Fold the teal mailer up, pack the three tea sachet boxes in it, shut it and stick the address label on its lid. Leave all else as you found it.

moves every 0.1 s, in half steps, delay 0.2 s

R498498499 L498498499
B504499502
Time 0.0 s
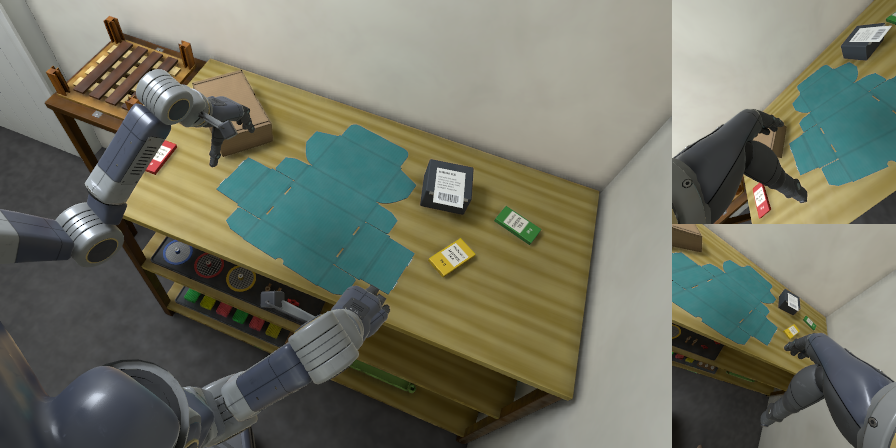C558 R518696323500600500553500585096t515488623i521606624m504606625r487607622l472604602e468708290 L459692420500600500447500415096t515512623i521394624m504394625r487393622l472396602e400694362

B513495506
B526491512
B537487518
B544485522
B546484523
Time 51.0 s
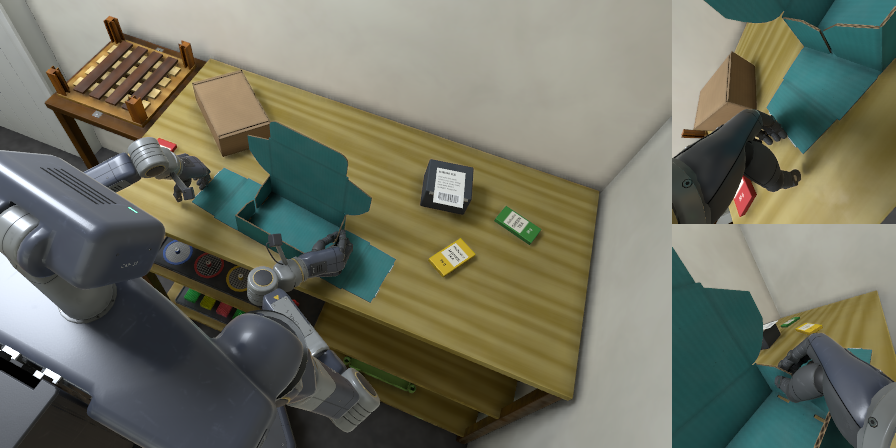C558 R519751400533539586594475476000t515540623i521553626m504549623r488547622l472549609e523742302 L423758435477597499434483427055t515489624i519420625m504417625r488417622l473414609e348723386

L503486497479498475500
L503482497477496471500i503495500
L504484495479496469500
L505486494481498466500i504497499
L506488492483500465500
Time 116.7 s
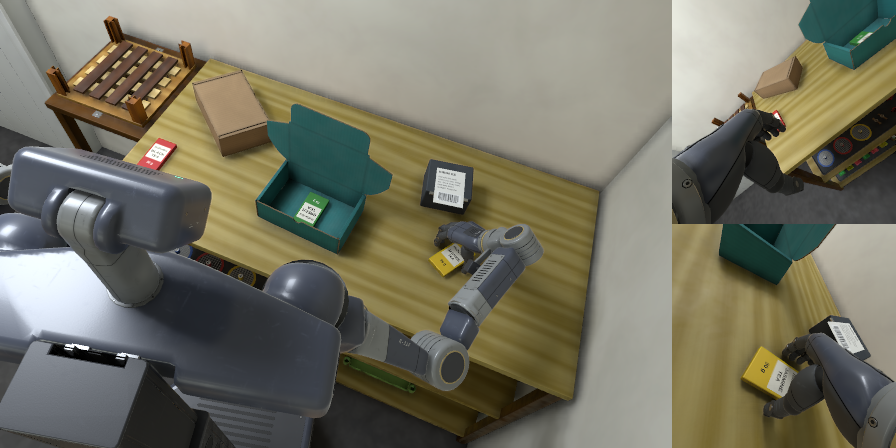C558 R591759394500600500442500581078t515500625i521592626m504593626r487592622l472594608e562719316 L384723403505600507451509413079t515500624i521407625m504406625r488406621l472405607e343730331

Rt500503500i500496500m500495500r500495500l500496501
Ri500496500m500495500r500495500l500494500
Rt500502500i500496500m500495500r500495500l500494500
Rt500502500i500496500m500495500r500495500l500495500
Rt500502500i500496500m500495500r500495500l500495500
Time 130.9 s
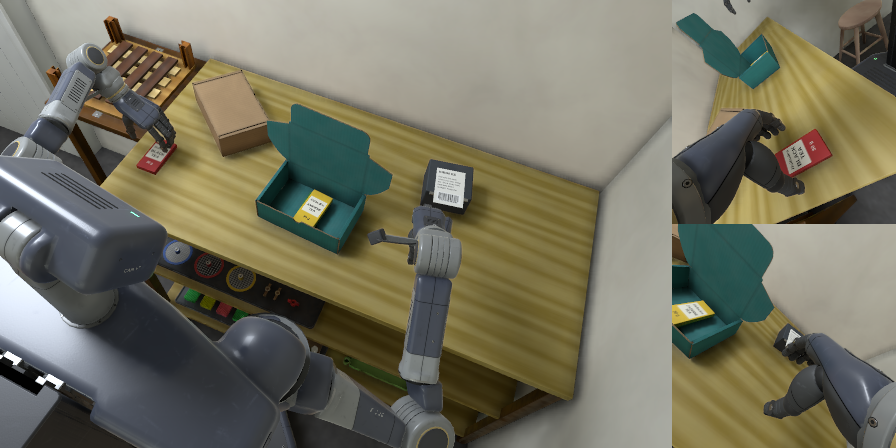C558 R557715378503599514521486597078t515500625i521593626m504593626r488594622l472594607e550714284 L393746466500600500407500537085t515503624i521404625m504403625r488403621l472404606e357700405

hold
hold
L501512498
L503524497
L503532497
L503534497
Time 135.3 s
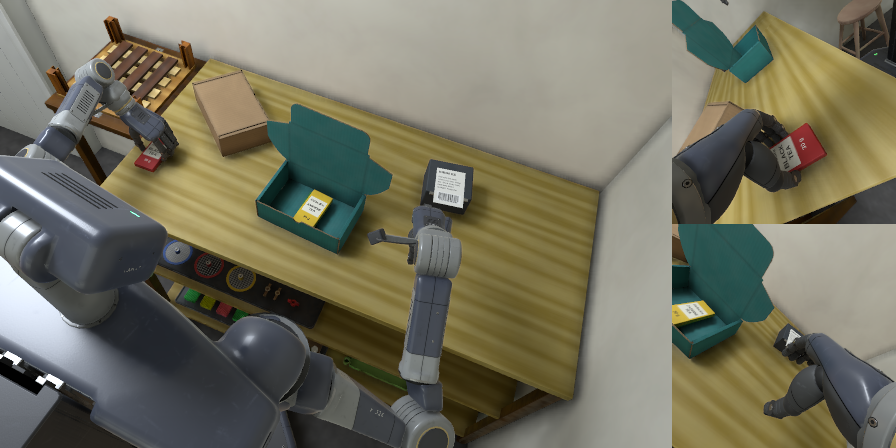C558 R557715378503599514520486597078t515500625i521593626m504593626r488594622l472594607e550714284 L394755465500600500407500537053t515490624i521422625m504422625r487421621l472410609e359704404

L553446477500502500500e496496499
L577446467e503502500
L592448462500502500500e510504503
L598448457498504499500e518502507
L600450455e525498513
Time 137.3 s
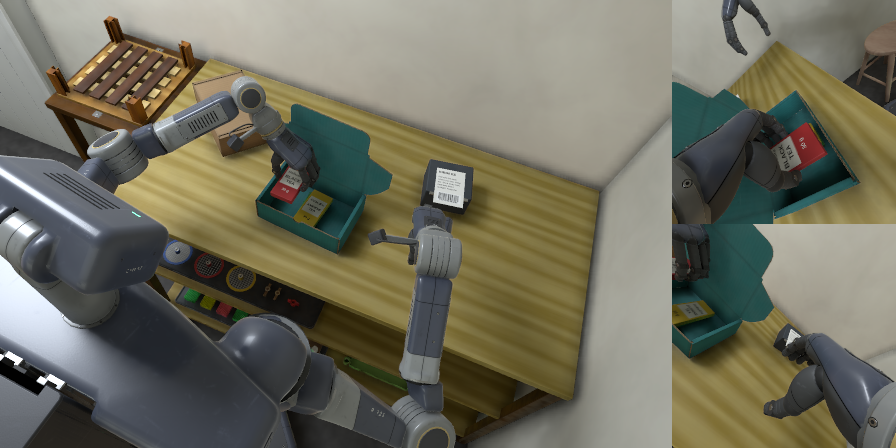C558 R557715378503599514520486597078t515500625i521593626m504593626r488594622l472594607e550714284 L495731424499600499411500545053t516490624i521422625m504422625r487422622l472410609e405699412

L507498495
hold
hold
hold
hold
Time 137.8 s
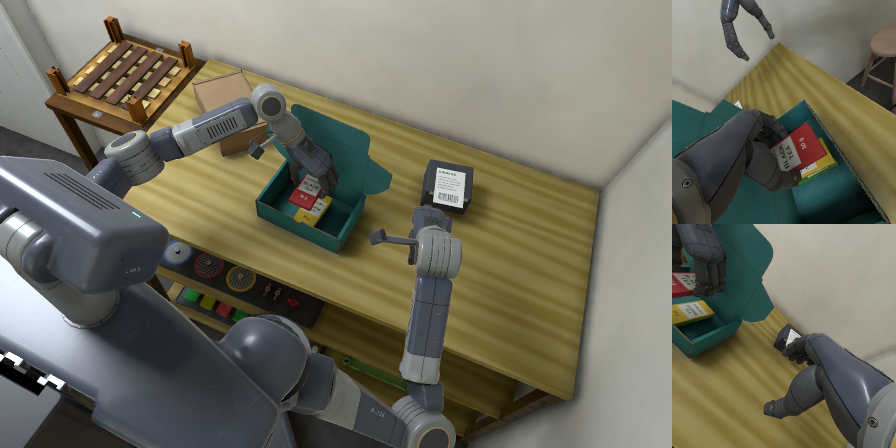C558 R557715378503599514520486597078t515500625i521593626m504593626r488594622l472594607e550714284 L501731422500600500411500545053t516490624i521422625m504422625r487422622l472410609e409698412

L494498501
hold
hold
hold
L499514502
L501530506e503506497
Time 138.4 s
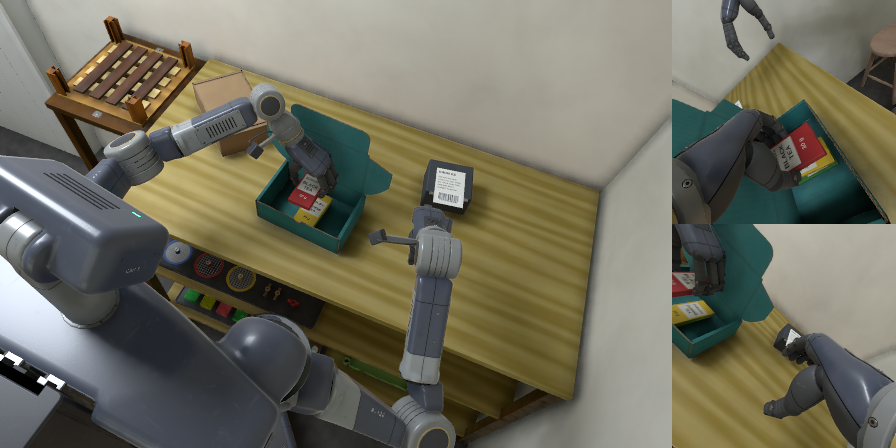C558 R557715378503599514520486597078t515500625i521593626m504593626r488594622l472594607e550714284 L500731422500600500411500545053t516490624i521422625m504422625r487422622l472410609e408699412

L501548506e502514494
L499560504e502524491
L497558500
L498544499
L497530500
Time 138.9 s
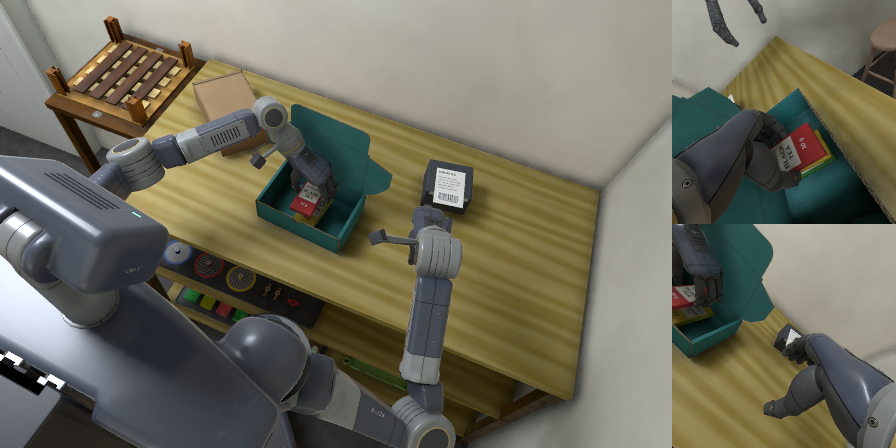C558 R557715378503599514520486597078t515500625i521593626m504593626r488594622l472594607e550714284 L501745423500600500411500545053t516490624i521422625m504422625r487422622l472410609e408703410

L496522499
L497514497
L498508499
hold
hold
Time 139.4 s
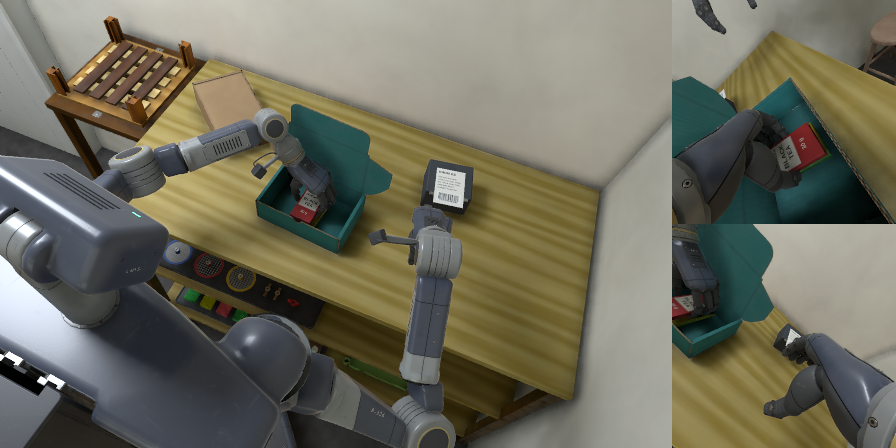C558 R557715378503599514520486597078t515500625i521593626m504593626r488594622l472594607e550714284 L501751423500600500411500545053t516490624i521422625m504422625r487422622l472410609e409706409

hold
R492488519506506508500t500507500i500493500m500492500r500492500l500495502 L496500499t499494500i500503500m500502500r500501500
R488476542513514516500t500511500i500489500m500488500r500489500 Lt499500500i500501500m500501500r500501500
R482466566519522524500t500510500l500495501e510494547 Lt500502500i500498500m500498500r500498500l500499499
R478456583525528529500t500503500i500496500l500496500e508496556 L498496499t500502500i500497500m500497500r500497500l500497499
R476452589531530531500t500502500i500498500l500496500e500504562 L497486497t500503500i500496500m500496500r500495500l500496498
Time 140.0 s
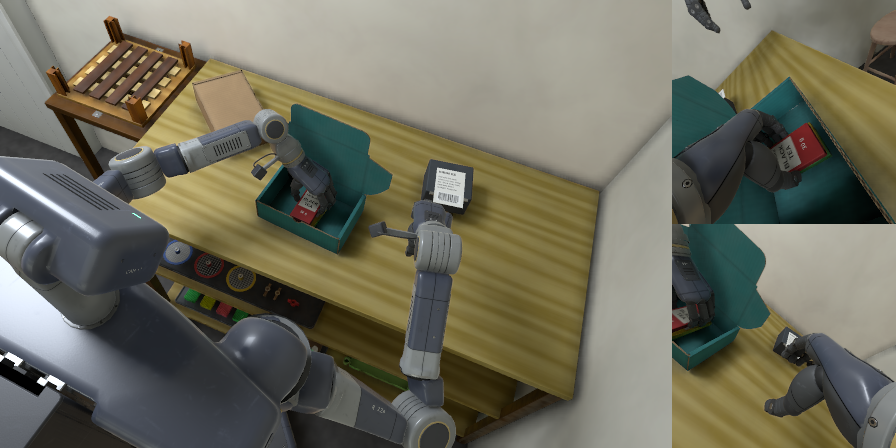C558 R555712385496598520529482594062t515507625i521585626m504584626r488585622l472590609e551714290 L501751423500600500411500545055t515491624i521421625m504421625r487422622l472410609e408707409

R474452590534530528500l500497500e494512563 L495472496t500507500i500491500m500491500r500489500l500492497
R474454590535530527500t500506499i500496499m500498499e489514566 L495448493t500507500i500490500m500490500r500489500l500493497
R472456586536528525500t499500500i500499500m500500499e483516564 L492426494500498500500t500504500i500492500m500492500l499495498
R477464569532522518500t499500500i500501500m500501500 L476418504496490499500l499500500
R483474548523516514500t500499500 L456422513491480498500l500504502
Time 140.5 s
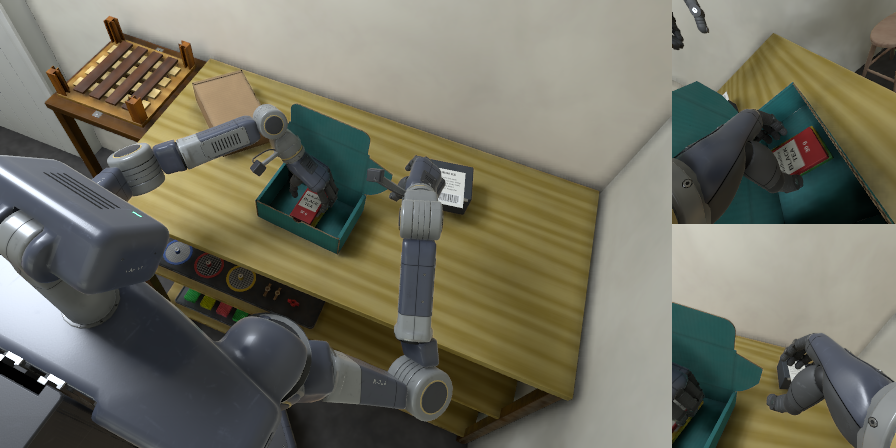C558 R549699411480584551559469574053t515513624i521580625m504581625r488583622l473584609e550716307 L501743423500600500411500545073t515498624i521411625m504411625r487409622l473403606e407702411

R490484525512510507500 L430430525485464496500e429492514
R494494508504504501500 L412436534481452495500e407500509
R496498499 L403440539480448493500e400508498
L401440538479448491500e405512489
L401440538482448487500e409514481
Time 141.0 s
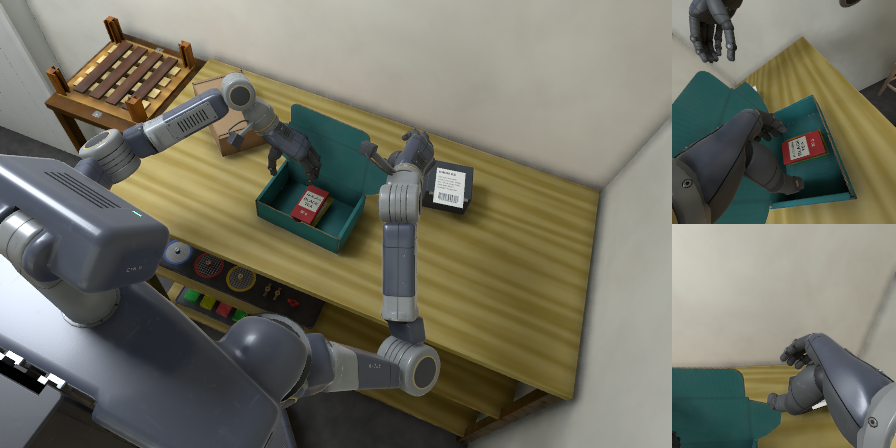C558 R546694421480574564569464563055t515512624i521582625m504582625r488583622l473584609e548718313 L484723429506599489401507515075t515499624i521409625m504409625r487408622l472407608e387701413

L401442538483448486500t500499500e413512477
L401442538483448486500e419510472
L402440536484448484500e425506469
L402442536487448484500
L407444534490448481500
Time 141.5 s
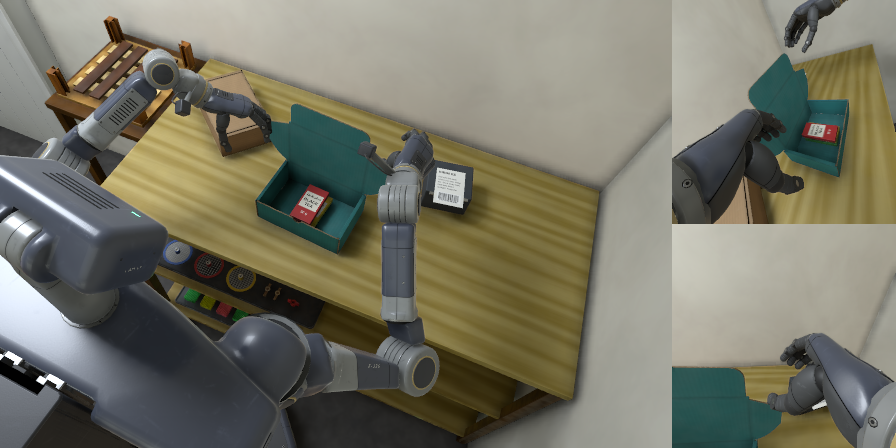C558 R546694421480574564569464563055t515512624i521582625m504582625r488583622l473584609e548718313 L458707439526594481408518464075t515498624i521409625m504409625r487408622l472407608e362704406

L436452533491450480500
L477464531493450481500
L537480531495448481500
L585496529498446480500
L610502527501448480500
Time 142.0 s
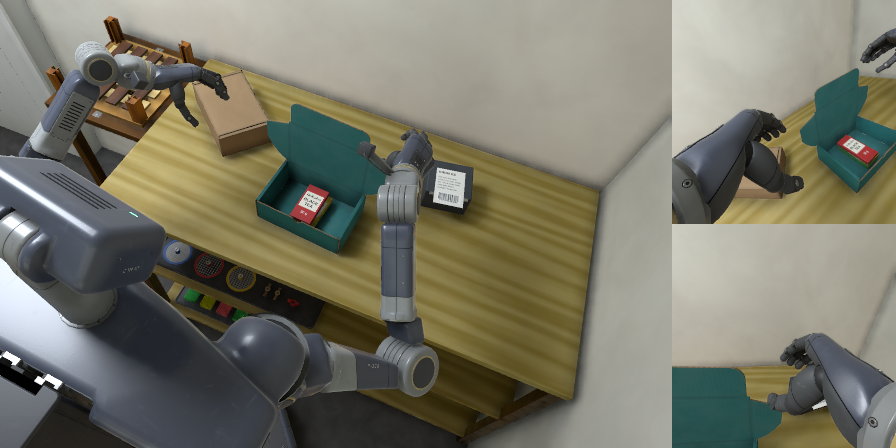C558 R546694421480574564569464563055t515512624i521582625m504582625r488583622l473584609e548718313 L444694450551586492442528424075t515498624i521409625m504409625r487408622l472407608e354708399

L612500525504450480500e577504536
L591500519504458483500e577504530
L565500510503470487500e564506520
L534500503501484493500
hold
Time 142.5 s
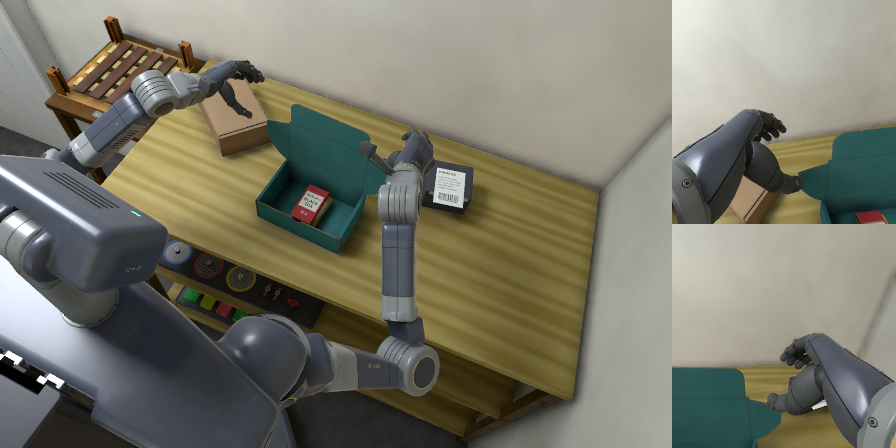C558 R546694421480574564569464563055t515512624i521582625m504582625r488583622l473584609e548718313 L470694458563575518485535408075t515498624i521408625m504409625r487408622l472407608e371709407

L500500500
hold
R497500500 L503500497t500496500i500504500m500504500r500504500l500504501
R489508507 L514508493t500495500i500510500m500505500r500505500
R477518515 L527520489i500505500m500505500r500505500l500505501
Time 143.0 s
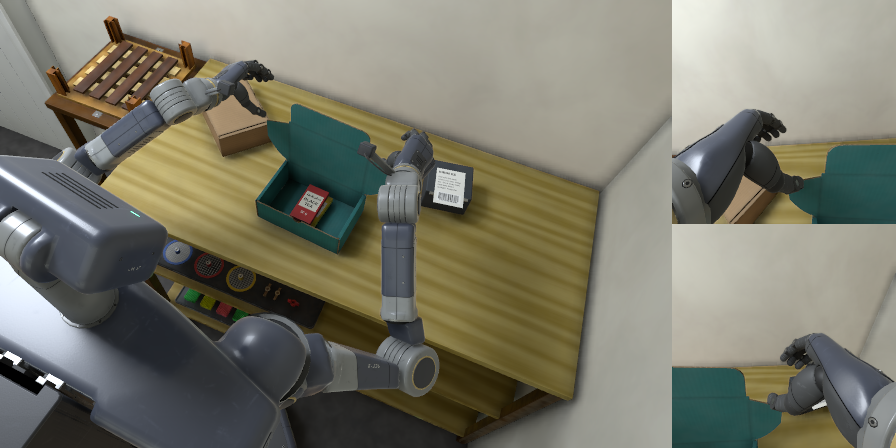C558 R546694421480574564569464563055t515512624i521582625m504582625r488583622l473584609e548718313 L473694459564574521490535407074t515498624i521409625m504409625r487408622l472407608e373710407

R465530526 L543532486t499495500i500505500m500505500r500505500l500505500
R458540532497500500500 L552538484t499496500m500505500r500505500
R463544526e484516516 L546540486t500496500i500503500e530514499
R475540518e485516506 L532540490m500501500
R485538511e483520499 L516538493t500493500i500504500m500502500
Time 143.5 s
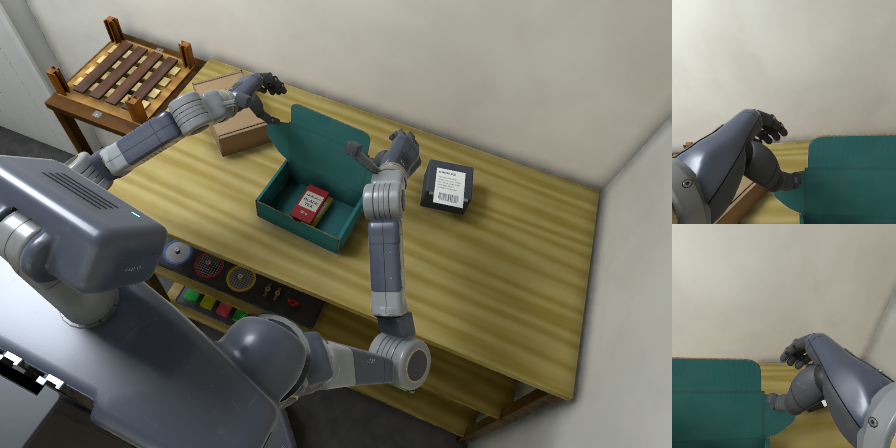C558 R538702427480575563569465563055t515512624i521582625m504582625r488583622l473584609e543722317 L483701456564574521490535407059t515491624i521417625m504417625r487416622l473415609e381713407

R491534505e484520494 L508536496500500500500t500498500i500501500m500501500
R496528502e489516494 L504530498i500499500
R497520500e493512496 L504520498t500502500
R497510500e496506499 L501510498
R498502499e497500500
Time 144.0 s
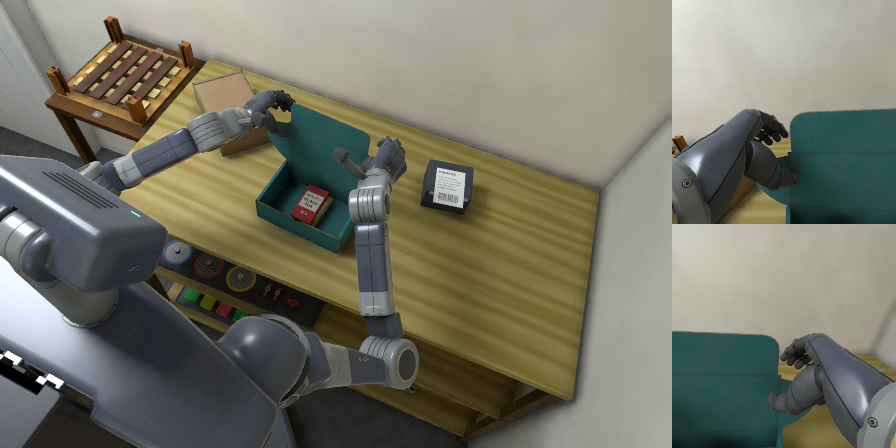C558 R535711430480575563569465563055t515512624i521582625m504582625r488583622l473584609e540727316 L487711455563574521490535407053t515487624i521419626m504418625r487417622l473415609e382718404

Re500498500
hold
R498498499502502501500t500504500i500496500m500496500r500496500l500496500 L498500499497498500500t500496500i500504500m500504500r500504500l500506500
R498502499498512509500t500512500i500488500m500488500r500488500l500488500 L498502499490488497500t500488500i500512500m500512500r500512500l500514500
R500506497495522519500t500512500i500488500m500488500r500488500 L496504499482478493500i500512500m500512500r500512500l500514500
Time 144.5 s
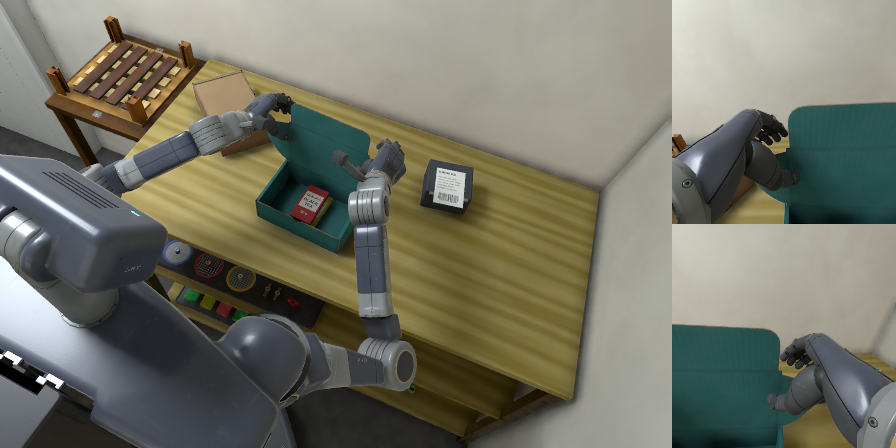C558 R535712430480575563569465563055t515512624i521582625m504582625r488583622l473584609e539727316 L487712455563574521490535407054t515488624i521418625m504419625r487417622l473415609e382718404

R501506496492528525500t500511500i500488500m500488500r500487500l500489500 L496508499478472492500t500489500i500513500m500512500r500512500l500513500
R501506493491528524500t500510500i500488500m500488500r500488500l500489500 L494508498475472492500t500490500i500512500m500512500r500512500l500505500
R498504493491528524500t500509500i500494500m500494500r500494500l500495500 L494506495475472492500t500490500i500506500m500505500r500505500l500505500
R498506493492530525500t499500500i500494500m500494500r500495499l500501500 L494506495475472492500t500503500i500505500m500505500r500506500l500499500
R496506492492530525500t500503498i500498499m500500499r500495499l500499500e497490529 L495506493475470492500t500495498i500502499m500500499r500505500l500500501
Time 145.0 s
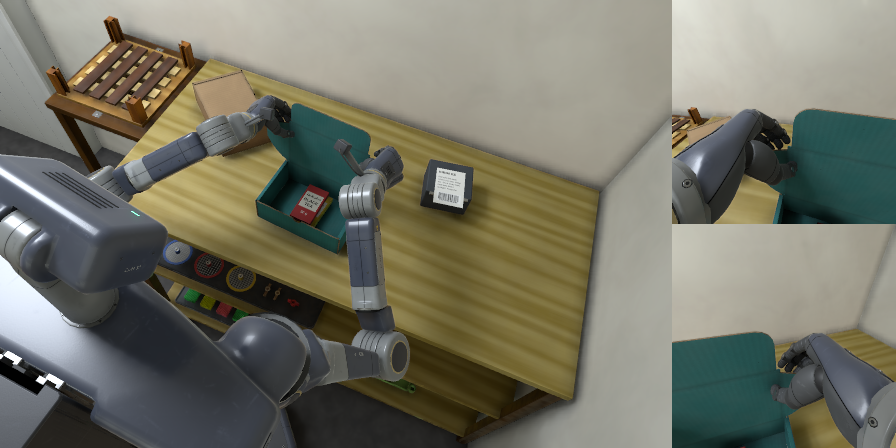C558 R536714429480575563586483547021t515527625i521564626m504564626r488564622l472567609e536727323 L486714455564574521512517402022t515474625i521437626m504437626r487435622l472432609e390719404

R496506492492528522500t501510497i500495498m500498499l500499500 L495506491477472494500t501489496i500505498m500502499l500501500
R495504493493522518500t502516495i500494497m500498498l500498500 L498504490481478495500t502482495i499507497m500502498l500501500e525490505
R495502496493518515500l500498500 L499502494485482496500e519488505
R495502496494516513500t502513496i500495499m500496499 L498502496487484497500t502488497i500505499m500503499r501504499l500501500
R495502496494514513500 L497502495484484497500t502490497m500503500
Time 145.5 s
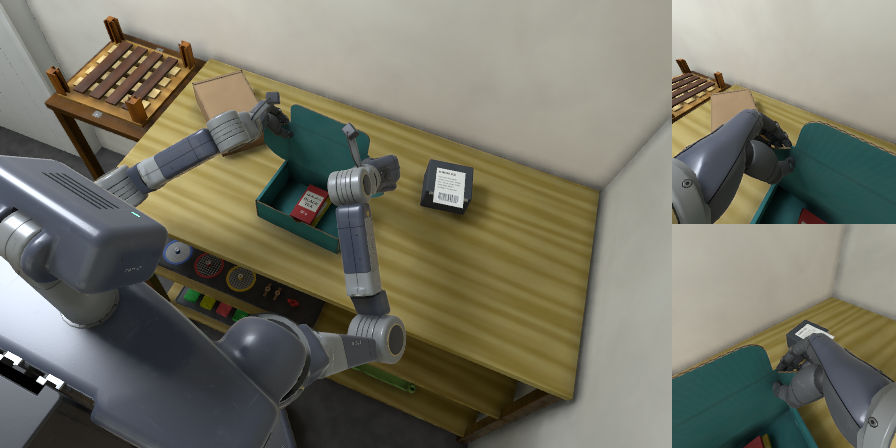C558 R535715428480575563597505525008t515535622i521556623m504560624r488560622l473568609e535725329 L485715453563575521536495407009t515466623i521444623m504440624r487440622l473432609e398717405

R497502495494514513500 L497502495484486497500i500502500
R495502496494516513500t501508498i500498500m500498500l499498500 L499502494487486497500t501491497i500502500m500502500
R495502496494516513500 L499502494487484497500i500502500m500502500
R495504496491514514500i500498500 L499504494484484497500t501492498r500504498
R495504496491514514500t501506499m500498500 L499504494484486497500t502494499i500501500
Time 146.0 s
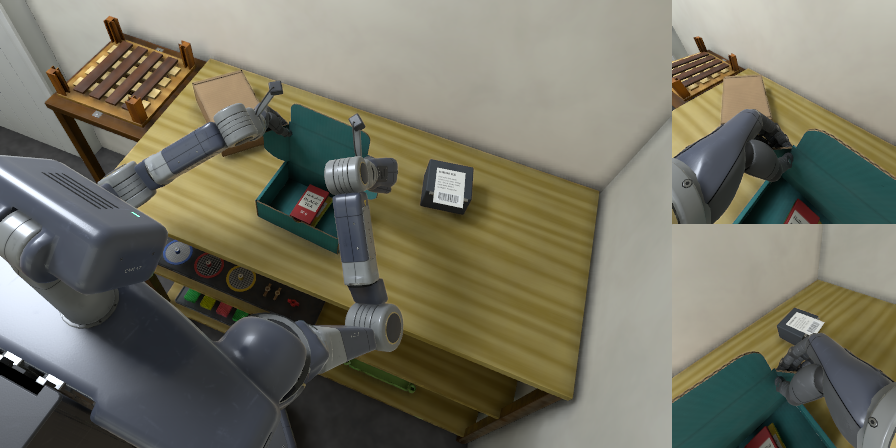C558 R534715427479576562598518511001t515539622i521553623m504558624r488561622l473567610e534723334 L485715452562576520548482414002t515462622i521448623m504443624r488439623l473433609e403715405

R494504498494514513500t501503500i500500501r500498499 L499504494486486498500t501497499i500499500m500501500r500503499
R494504498494516513500t501501500i500501501l500499500 L501504493486484498500t501499500i500498501r500502499
R493504496491516514500t501500500 L501504493486484498500t501500500
R491504498491514514500t501499500i500501500m500499500r500499499 L501504493484486497500t502501501i500498501m500500501
R491504498494514513500i500502500l500499500 L502502494484486497500t502502501i500498501r500502499
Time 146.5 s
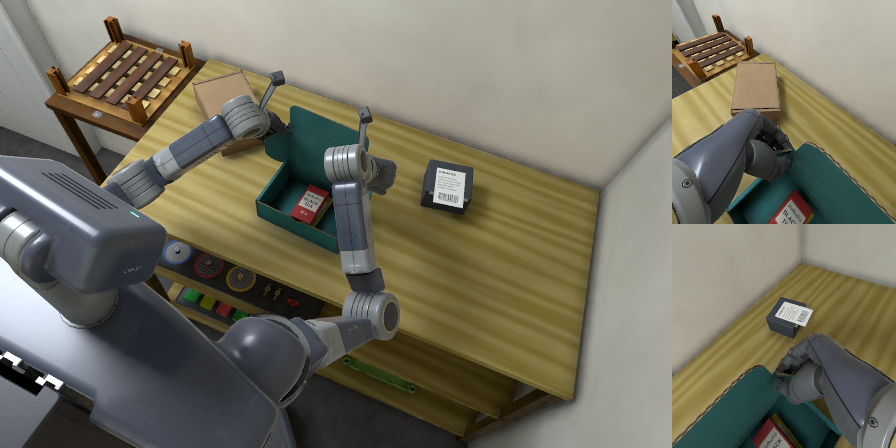C558 R534716426479577561595530496002t514538623i521553624m504557625r488562622l473566610e532720339 L485716451561577518559470425003t514462622i521447624m504443624r488438622l473433609e408713405

R491502498494514513500t502498501r500499500 L504502493487486497500t502502501r500501499
R491502498494514513500t501497501i500502501r500499500 L504502493487486497500t501503501
R490502497493514512500 L502502491486486498500i500499500
R490502497493514512500l500499500 L502502491486486498500r500501499
R491500498494514513500m500498500 L504500493487486497500t502502501
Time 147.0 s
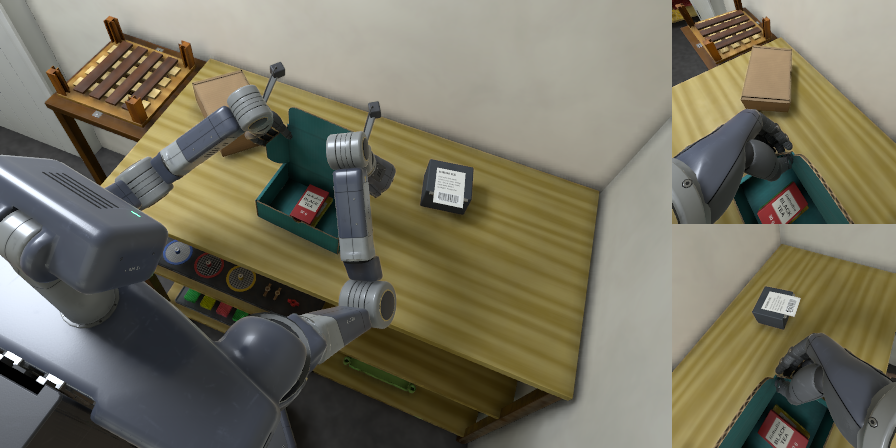C558 R533716425478578559589540480006t514536623i521556625m504559625r488563622l473565610e530717344 L484716450561578516568460439006t513464623i521444625m504441626r488437622l473433609e413711405

R491500498494514513500t502498501e500484513 L504500493487486497500m500501499
R490500497491512514500e516472508 L502500491483486499500r500501500
R490500497488512514500l500499500e534454503 L501500490482488500500
R494500498492508509500e527464499 L502498491489492501500r500501500
hold
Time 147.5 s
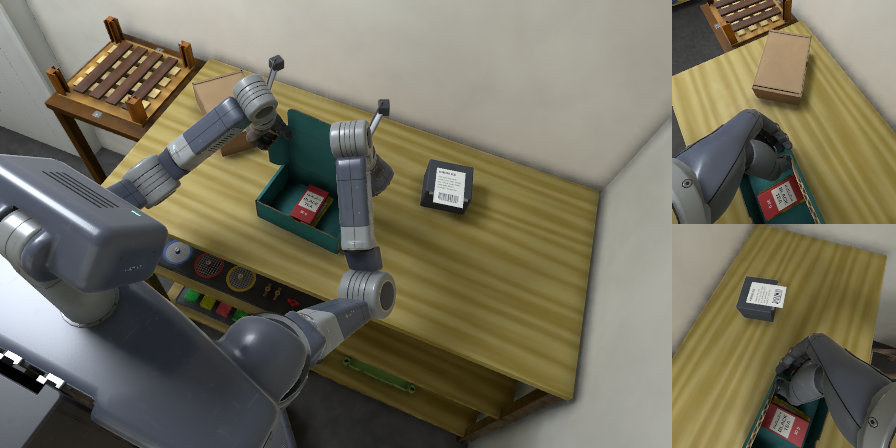C558 R532716424477579556581548466008t514535623i521556625m505560627r488563622l473564610e533711346 L484716449559579514575452455009t513465624i521444625m504439626r488435622l473433609e417708405

Rl500499500 Lt502502500
L503500497
Rt501500500 Lt502501500m500504499
R493496502499502504500t502505499i500497499m499495498r500498499l500499500e509484502 L504496495496498499500t503496499i500503499m500505498r500502499
R492494501496506507500e519468503 L504494495491494498500e508482506
R492492501492508509500e522456505 L507490495488492498500e503468513
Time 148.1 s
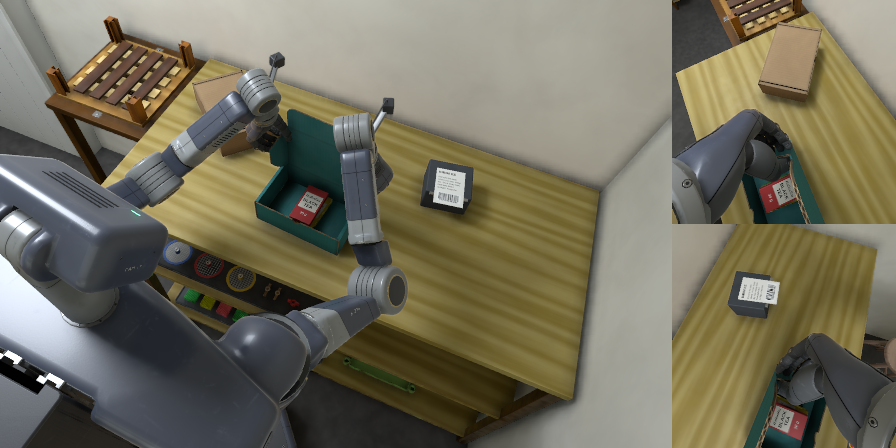C558 R532716424476580555578549462008t514535624i521556625m505560627r488563622l473563610e535708346 L484716448558580513577451459009t513465623i521444625m504439626r488435622l473433609e418707405

R492490501491510511500t502504499i500497499l500499500e519452505 L505488494487490500500e497456519
R492490501495506509500t502505498m501493497e512464505 L504490495490492499500t502497500e497464516
R492494501498502506500t503506498i499496498e505482504 L503494497t502496499i500503499
Lt503495499m500506498
R494496501502500501500t503507498i499495498m500492497l499499500 Lt503494499i499504499m500507498
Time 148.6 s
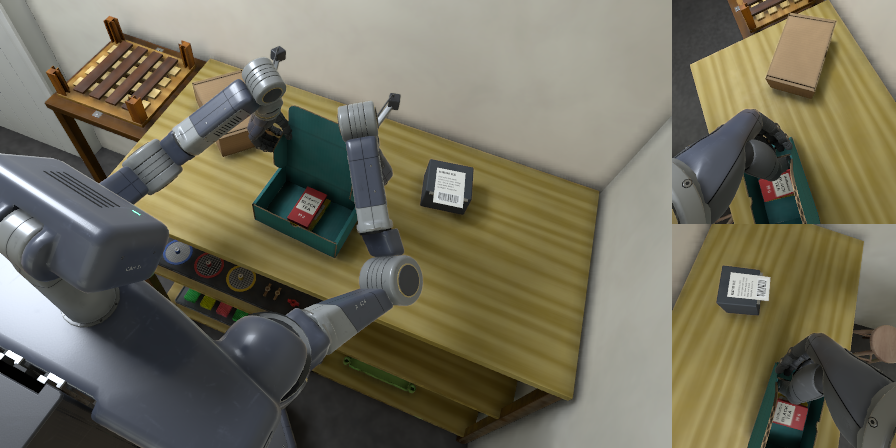C558 R531715423474582551571552453006t513537623i521555625m504562627r488562621l473561610e540699346 L484715447556582509580448471006t513463623i521445625m504438626r488436621l473433609e418700408

R491498495507500498500t503508497i500494498 L501498490504500495500
R488500490513498497500t503510497m500491496r500498499l500499499e513510482 L496500483511500493500t503493497i499505498m500508497
R483504480519498493500t503510497i500493498l500498499e522514467 L490504474516502490500t503492497i500506498r500502500
R480506471525498489500e520530457 L488506467521502487500t503491497
R477510468527498489500t503511496l500501500e513544453 L487510466526502485500t503490497i500507498m500509497
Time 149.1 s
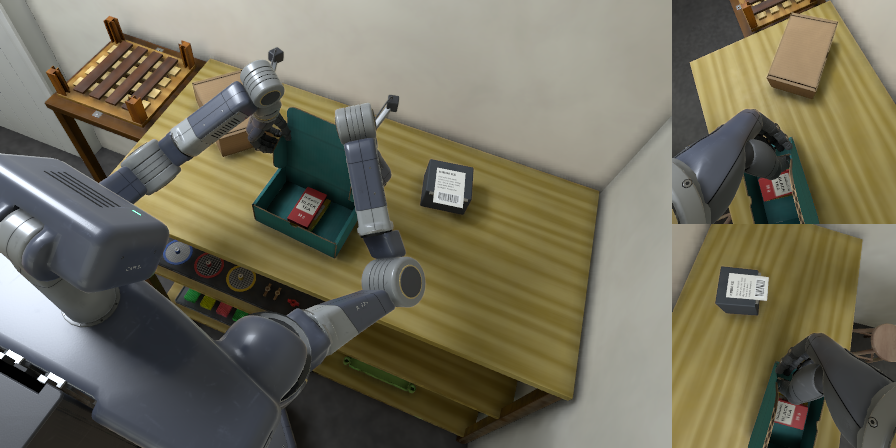C558 R530715422477580555572552455005t514538622i521555625m504561627r488562621l473560609e542701342 L483715446558580514579448468005t513462623i521445625m504438626r488436621l473433609e415704408

R477512468529498490500e507548454 L487512466527502483500
R477514471530498489500e504548451 L487514466527502483500
R479518472529498487500e500550450 L487518466527502483500
R479520472527498489500e490558450 L487520469527502483500
R479522472527498489500e485560446 L489522470526502485500
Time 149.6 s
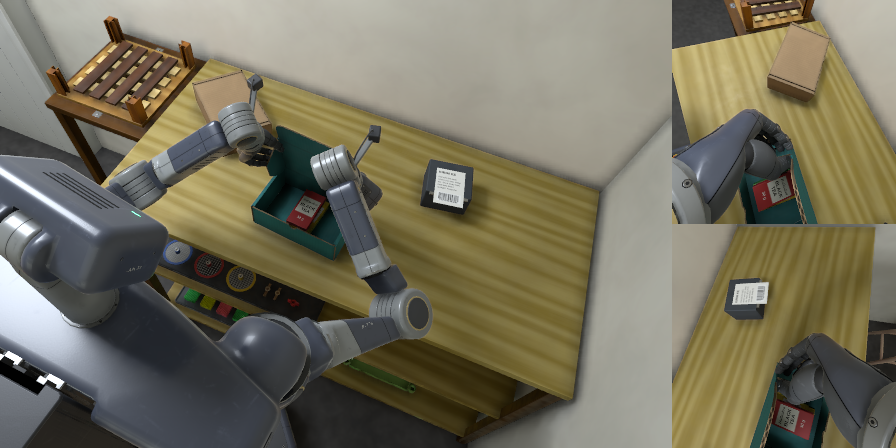C558 R527718414487567573579551467005t514538622i521555625m504561626r488562621l473560609e545712329 L479718438567567531573448455005t514462623i521446625m504439626r488437622l473433609e404718403

R481524476529496487500e486554442 L490524471527502486500t503489496i499505497r500502499
R481526479527496486500e484552438 L490528474527504486500
R483530480526496488500e470560433 L492530475526504488500
R484532482526494488500e452570426 L494532476526504488500e464560434
R484534484524494486500e439572420 L495534481526504488500e466570412
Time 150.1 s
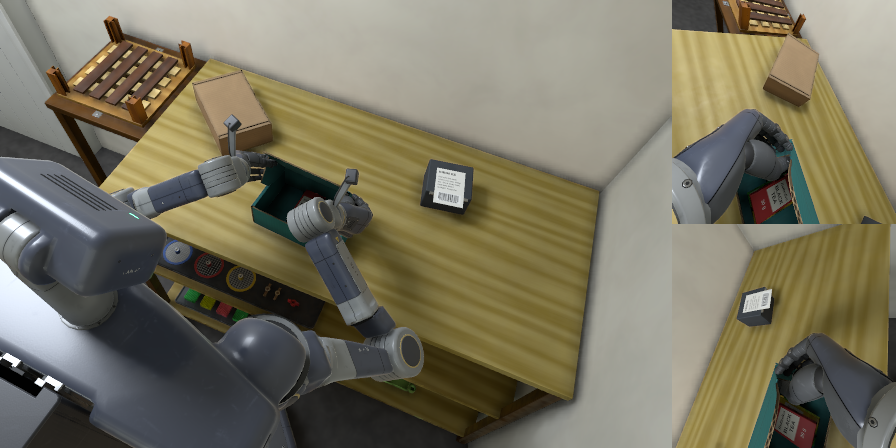C558 R523723407494548587586546480004t514538622i521554625m505561626r488562621l473560609e540727314 L476723431575548546566454441004t513462622i521447624m504440626r488438621l473433609e393731394

R486532486524496486500e430564418 L495532481526504488500e467564405
R486528488520496488500e437548429 L497528485520504491500e472548415
R487518494514496493500e451530449 L500520487514504493500e481532432
R490510499507496498500e473514473 L502510491507504495500i500503500
hold
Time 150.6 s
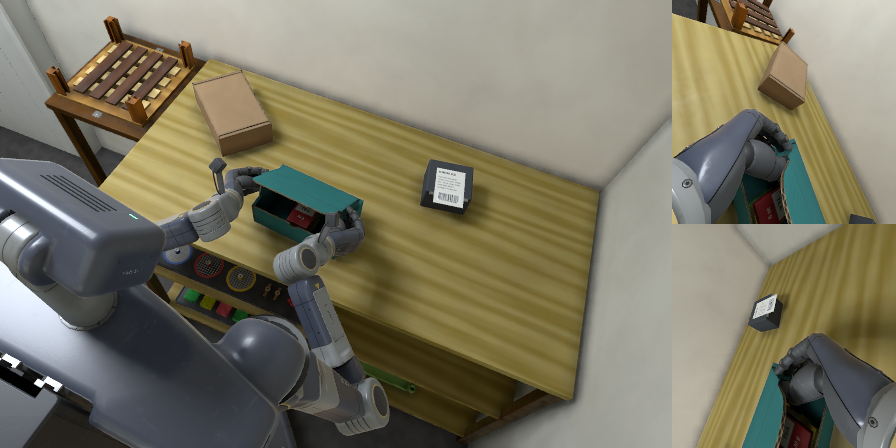C558 R521729403498530595592537490004t514538622i521553624m505560626r488562621l473560609e524742295 L474729427579530554562462431003t513462622i521447623m504440626r488438621l473433609e385745372

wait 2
Rt502505499i500497499m500496499r500499500 Lt502495498i500502499m500504498r500501500
Rt500501500i500499500m500499500r500499500 Lt500499500i500500499m501500500r500501500
Rt500499500i500502500m500502500r500502500l500502500 Lt500501500i500498500m500498500r500498500l500498500
Rt500497500i500503500m500503500r500503500l500503500 Lt500503500i500497500m500497500r500497500l500497500
Rt500496500i500504500m500504500r500504500l500505500 Lt500504500i500496500m500496500r500496500l500495500
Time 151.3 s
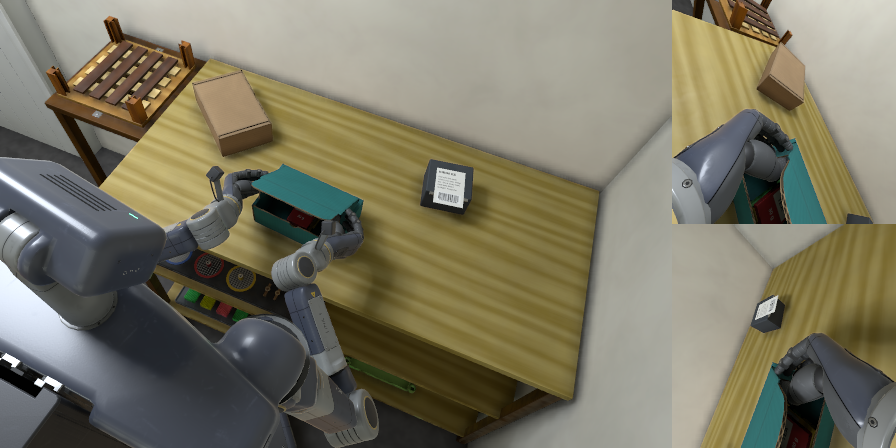C558 R521730403498528596593537491006t513537623i521554625m505561626r488562621l473561609e523742294 L474730427579528554561463430006t513463622i521446624m505439626r488437621l473432609e385746371

Rt501491500i500512500m500509499r500507500l500508500 Lt501509501i500489501m500492500r500493500l500493500
Rt501482502i500521500m500516499r500512500l500513501 Li500487501m500494499r500492500l500496500
Rt501474502i499530500m500521499r501522500l498522501 Lt502506502r500495500l500501500
Rt501470501i499528500m500523499r500525500l499522499 Lt501504501i500496500m499500499r500499500l499504500
Rt501474500i500525500m500524500r500525500l500520495 Lr500503500
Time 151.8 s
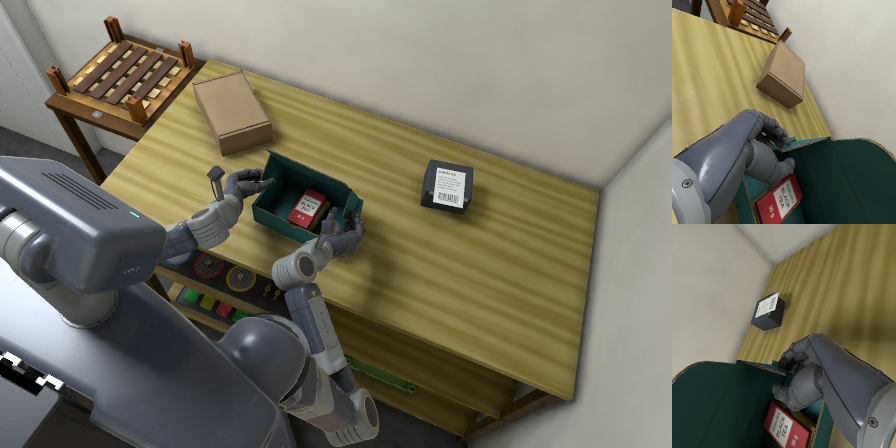C558 R520730403496528596593537493043t514519624i521577625m504578626r488577621l472578610e523742294 L474730427580528553560463429026t514472623i521432625m505431626r488428621l473426609e385746371

Rt501478498i500516500m500521500r499520500l501514494 Li500501500
Rr500512500 Lt501501500
Ri500505499
Rl499507497
Rl499506497
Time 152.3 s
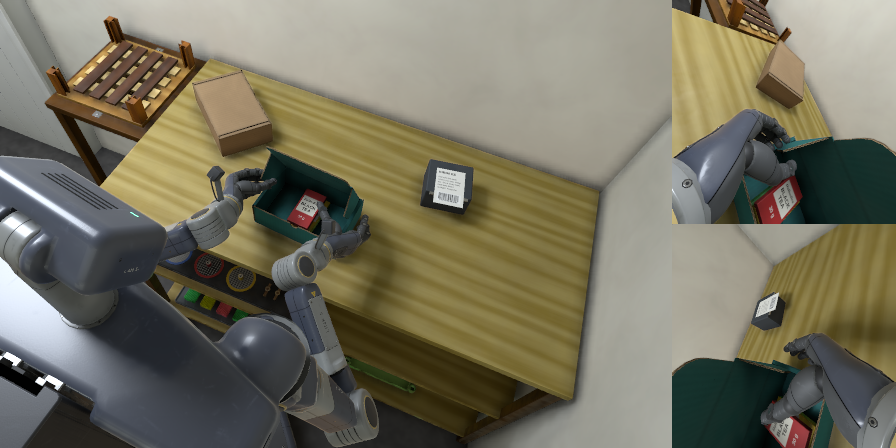C558 R520730403496528596593537493096t515488623i521604625m504606625r488607622l473598605e523742294 L474730427580528553560463429028t515474624i521432625m504431625r488431621l472429609e385746371

hold
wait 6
R497498497
R497496495e488508498
R496490489498500499500e477514496 L495496496
R495482481494498498500e480510499 L494492492500500503500
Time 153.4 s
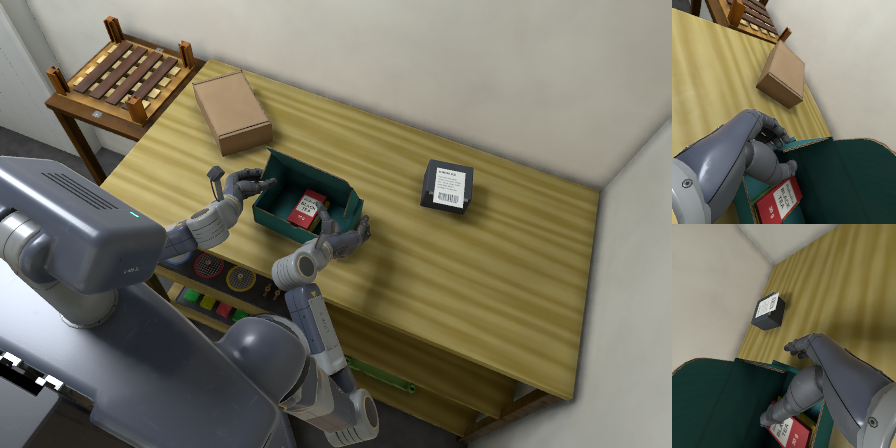C558 R520730403496528596593537493096t515488623i521605624m504606625r488607622l472604602e522743293 L474730427580528553560463429028t515475624i521432625m504431625r488431621l472429609e385746371

R492474472491498498500 L489486485498500506500
R494470466488496495500 L485478480496502507500
R508468462485494487500 L481472479498504509500
R529468456481490476500e547472487 L477472481498504512500
R546470455476484467500e562458469 L466474490500506518500
